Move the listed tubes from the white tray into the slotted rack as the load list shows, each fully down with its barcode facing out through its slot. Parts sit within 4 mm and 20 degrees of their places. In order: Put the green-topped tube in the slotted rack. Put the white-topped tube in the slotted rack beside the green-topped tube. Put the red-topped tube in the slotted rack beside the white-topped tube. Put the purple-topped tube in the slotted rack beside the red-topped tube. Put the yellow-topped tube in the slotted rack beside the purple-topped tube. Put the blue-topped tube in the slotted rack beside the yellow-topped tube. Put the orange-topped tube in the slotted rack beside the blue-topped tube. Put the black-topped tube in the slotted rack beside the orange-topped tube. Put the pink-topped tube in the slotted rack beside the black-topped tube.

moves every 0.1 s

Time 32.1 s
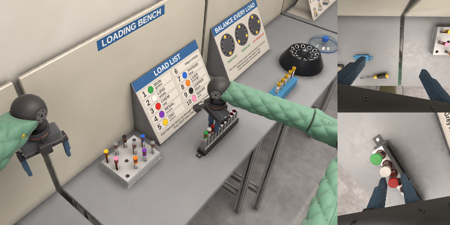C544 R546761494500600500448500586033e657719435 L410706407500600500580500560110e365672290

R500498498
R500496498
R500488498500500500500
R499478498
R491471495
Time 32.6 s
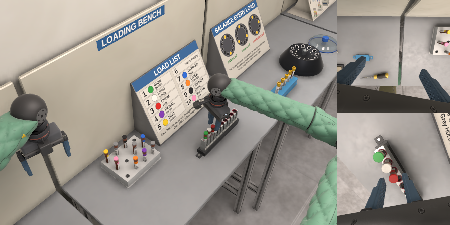C544 R546757494500600500448500586033e657719435 L410706407500600500580500560110e365672290

R482471491
R466477485500501500500
R451484479e464482520
R441491474e456481523
R436494472e451482524
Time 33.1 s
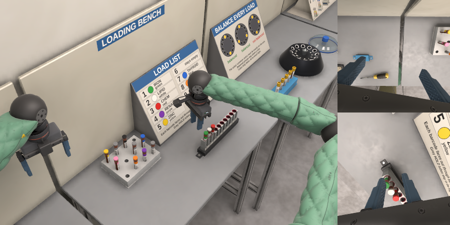C544 R523747485500600500449500586033e644711442 L410706407500600500580500560110e365672290

R436498471e449485523
R437498472500501500500e446487522
R437498472e444487520
R438498472e443489518
R439502472e442491516
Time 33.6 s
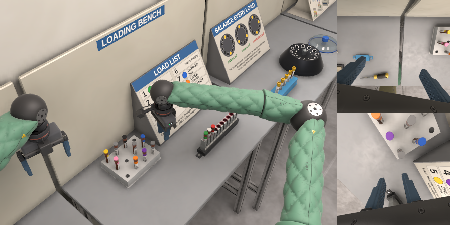C544 R494747472501600500450500586033e619703452 L410706407500600500580500560110e366672290

R443507474e443496514
R458513481500501501500e457501510
R475517489e472506507
R490514494e485506504
hold
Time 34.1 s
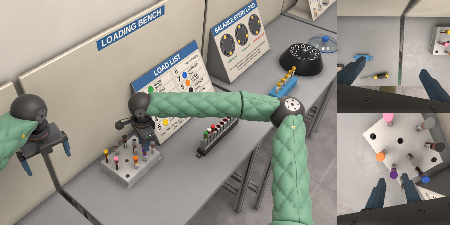C544 R475754464500600500450500587033e602702456 L410706407500600500580500560110e366672290

hold
hold
R499504499500501500500
R499511499500502500500
R500516499500502500500
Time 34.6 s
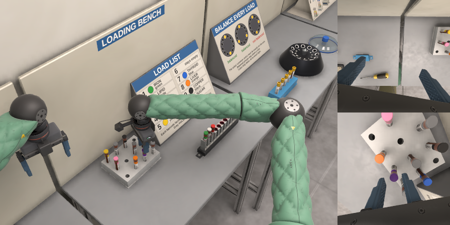C544 R475757464500600500452500588033e602703456 L410706407500600500580500560110e366672290

R500516499500502500500
R500515499
R500512499500500500474 L500498498
R500506499
hold
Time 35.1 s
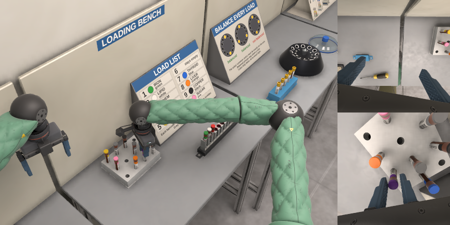C544 R475764464500600500453500588025e602707457 L410706407500600500580500560110e366672290

R500499498
hold
hold
R500497498
R500488498
R499475499e494489499
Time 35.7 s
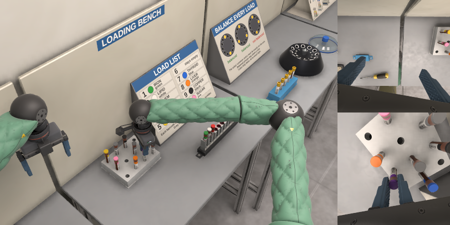C544 R475761464500600500453500588016e602707457 L410706407500600500580500560110e366672290

R499462499
R500454499
R504450500500498500500
R509450503500496500500e499484496
R519457507500495500500
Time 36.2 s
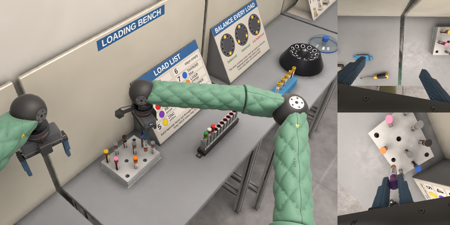C544 R477741465500600500451500587016e603698455 L410706407500600500580500560110e366672290

R528465511500494499500
R539477516500493499500
R548486521500493500500e532508494
R557493525500492500500e541511491
R560496526501492500500e543513489
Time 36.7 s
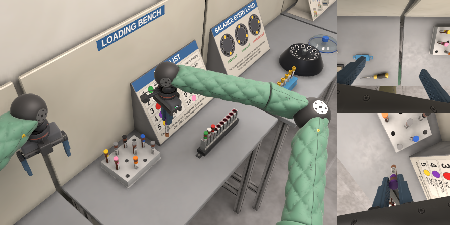C544 R498730475500600499440500580016e620699450 L410706407500600500580500560110e366672290

R562499526501491500500e542517488
R562499526500491499500e540517487
R561498527500491499500e536517487
R560498527500492499500e534516486
R560500526500492500500e531516486
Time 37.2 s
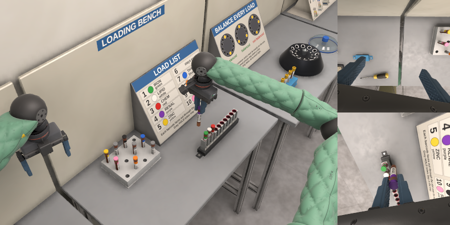C544 R532730490500600499428500569016e643707442 L410706407500600500580500560110e365672290

R556501523501493500500e528514486
R544504518
R529507512
R513505505500500499500
hold
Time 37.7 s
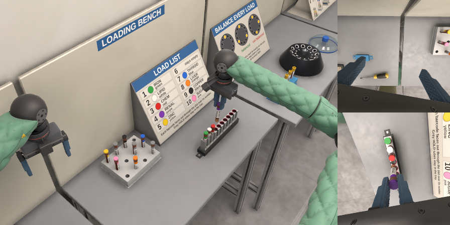C544 R549733498500600500424500565016e654713436 L410706407500600500580500560110e365672290

hold
hold
R500506498
R500515499
R500523499
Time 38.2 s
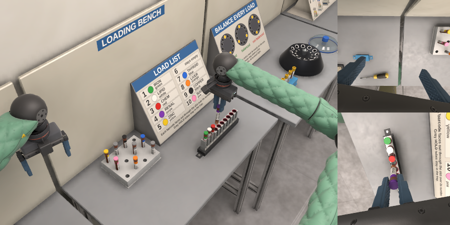C544 R549737498500600500424500565016e655714436 L410706407500600500580500560110e365672290

R499525498
R499524498
R500520498
R500521498
R500524498e498504502
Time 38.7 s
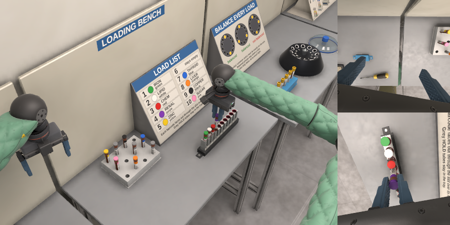C544 R549751498500600500424500565016e657718436 L410706407500600500580500560110e365672290

R500526499e498504502
R500523499e498504502
R500518499e498504502
R500511498
R500504498
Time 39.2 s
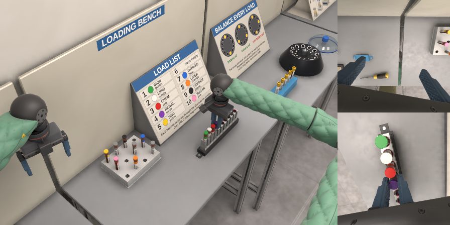C544 R549760498500600500424500565016e658720435 L410706407500600500580500560110e365672290

hold
hold
hold
R500500499500500500516
hold
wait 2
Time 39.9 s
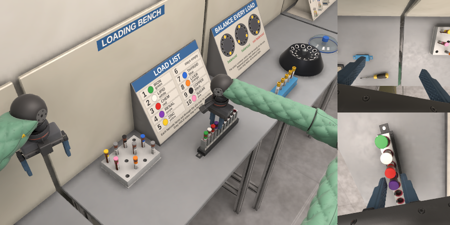C544 R549761498500600500424500565032e658720435 L410706407500600500580500560110e365672290

hold
hold
R500491498
R500481498
R495472497
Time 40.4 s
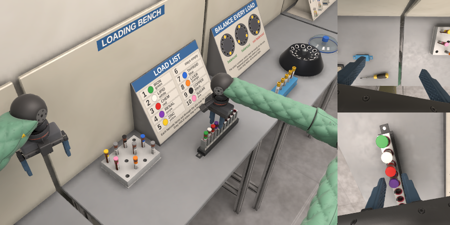C544 R549758498500600500424500565032e658720435 L410706407500600500580500560110e365672290

R486470494
R471474490500503499500
R454481485500508500500e464483521
R442488481500513500500e456481524
R437493478500516500500e453483524
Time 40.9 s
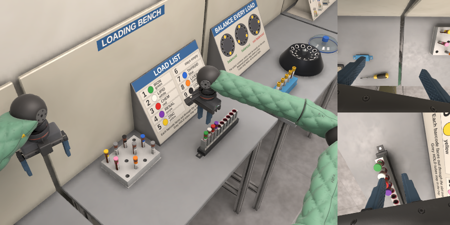C544 R532748493500600500431500573032e646713442 L410706407500600500580500560110e365672290

R435497477500518500500e449485524
R435498477500518500500e446486523
R435498478500518500500e444486521
R437498479500517501500e442487519
R437498478500517501500e441490517
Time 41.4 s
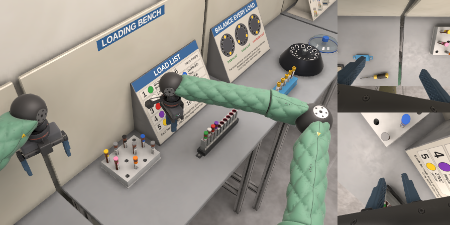C544 R502747483501600500455500589032e621705452 L410706407500600500580500560110e366672290

R437498478500517501500e440488514
R435498478500518500500
R435498478500518500500
R436498478500517501500e435492507
R437498478501517501500e436491503
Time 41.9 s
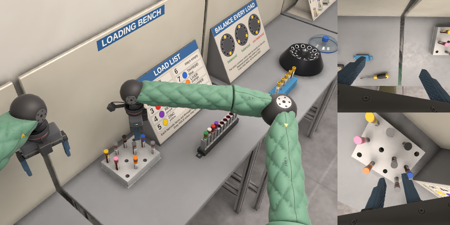C544 R465747471500600499488501599032e591698457 L410706407500600500580500560110e366672290

R439500478501516500500e435494501
R442506480500513500500e437499499
R453511484500509501500
R471517489
R487515495
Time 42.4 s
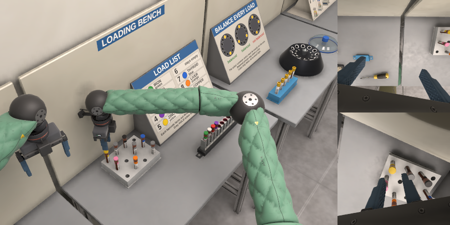C544 R439752462500600500508500600032e566696456 L409706407500600500580500560110e366672290

hold
R500501499500500500500
hold
hold
hold
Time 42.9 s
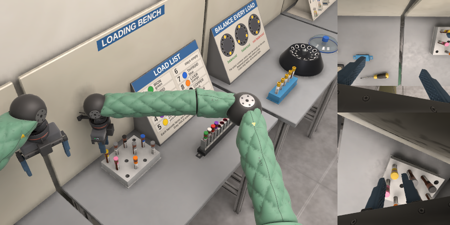C544 R438754462500600500508500600032e564698456 L410706407500600500580500560110e366672290

hold
R502498500
hold
R502498500
hold
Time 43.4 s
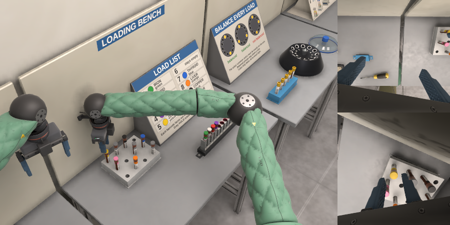C544 R438754462500600500508500600032e565698456 L410706407500600500580500560110e366672290

hold
R500505499
R500511499500501500500
R501516499
R501517499
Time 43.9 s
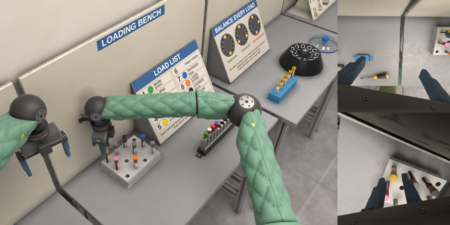C544 R438757463500600500509500600032e565700457 L410706407500600500580500560110e366672290

R501516499e494510502
R501512499500500500475
R501505499
R500501498
hold
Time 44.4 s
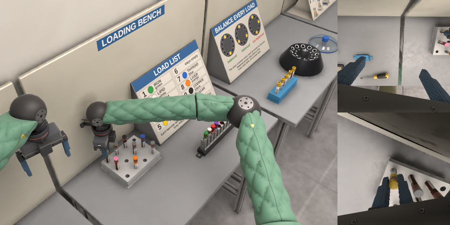C544 R438764463500600500509500600017e565702458 L410706407500600500580500560110e366672290

R500498499
R500489499
R500476499
R501462499e494487496
R502455499501501500500e494483495
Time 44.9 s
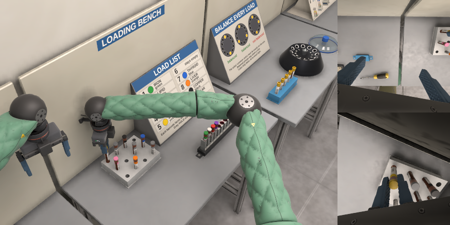C544 R438756463500600499509501600016e565698457 L410706407500600500580500560110e366672290

R504450500501506500500e496481494
R509450502500512500500e499483495
R518457505500518500500e509485496
R529465509500522500500e519488497
R541477513500526500500e530494499
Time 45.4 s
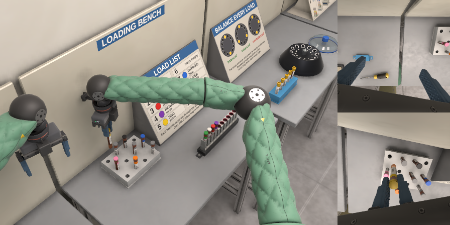C544 R445734465500600500532500595016e571688454 L410706407500600500580500560110e366672290

R551484517500530500500e539499500
R559492520500533500500e546503500
R561497521499534500500e548505498
R564499522499535500500e550506496
R564499521500536499500e549507494
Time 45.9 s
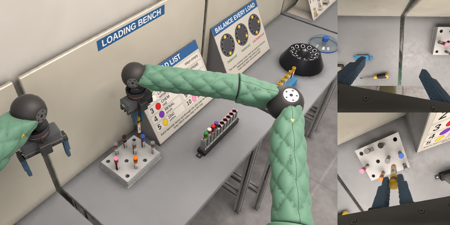C544 R474730475499600500579501562016e598688452 L410706407500600500580500560110e366672290

R565498520500536499500e548509493
R564498520500536499500e546511492
R562498520500535500500e544511490
R562499521500536500500e542512489
R563498521500536499500e540513488
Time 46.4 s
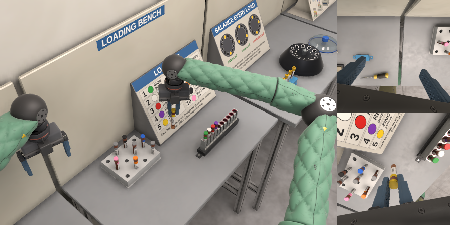C544 R507730487499600500600501502016e626693446 L410706407500600500580500560110e366672290

R563498520500535499500e537514488
R563498520500535499500e537517487
R564498520500535500500e535516486
R561499520500530500500e532517486
R557501518501522499500e526516488
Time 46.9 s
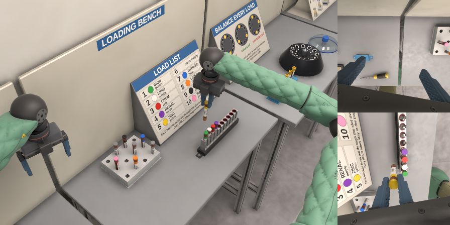C544 R539731498499600499583500444016e648701438 L410706407500600500580500560110e366672290

R544505514501513499500e519514491
R529507509
R513505504
R504500500
hold
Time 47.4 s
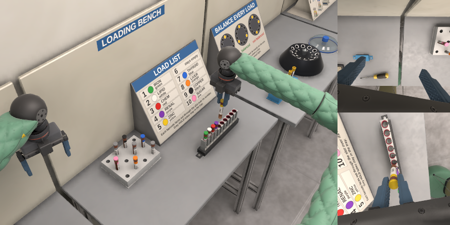C544 R553733503500600500576500435016e656706434 L410706407500600500580500560110e365672290

R500498498500500500500
hold
hold
R499498498
hold
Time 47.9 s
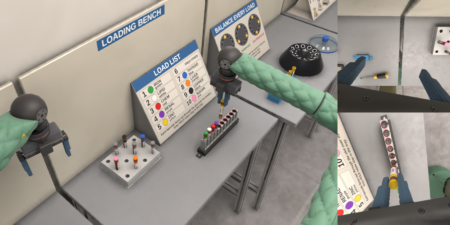C544 R553733503500600500576500435016e656706434 L410706407500600500580500560110e366672290

hold
hold
hold
R500506498
R499514497
R499522497
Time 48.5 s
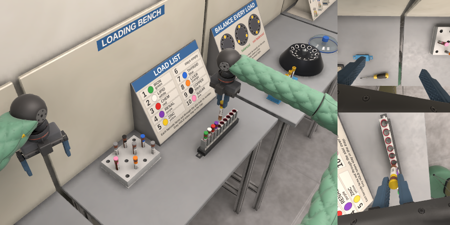C544 R553735503500600500576500435016e656707434 L410706407500600500580500560110e366672290

R500525498
R500523498
R500520498
R500521498e497503503
R500525498e497503503
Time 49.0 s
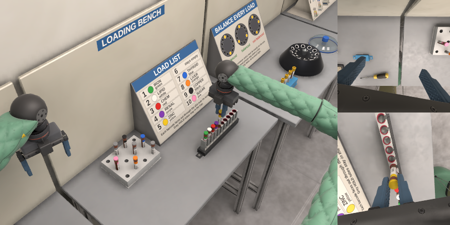C544 R553749502500600500576500435016e658712433 L410706407500600500580500560110e365672290

R500524498e497503503
R500523498
R499516498
R500511498
R500505498
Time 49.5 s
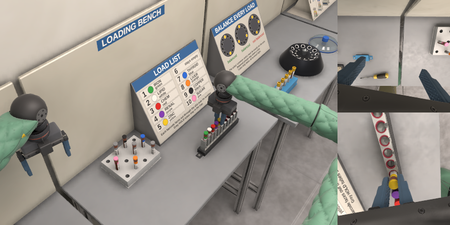C544 R553760502500600500576500435016e659714433 L410706407500600500580500560110e365672290

hold
hold
hold
R500498499500500500500
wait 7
R500498498500500500516
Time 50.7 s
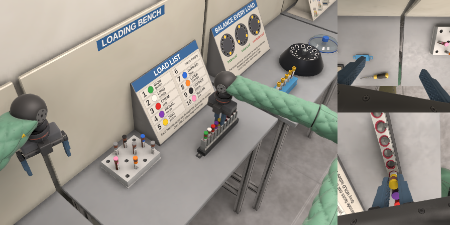C544 R553760502500600500576500435016e659714433 L410706407500600500580500560110e365672290

hold
hold
hold
R500495499
R499487499
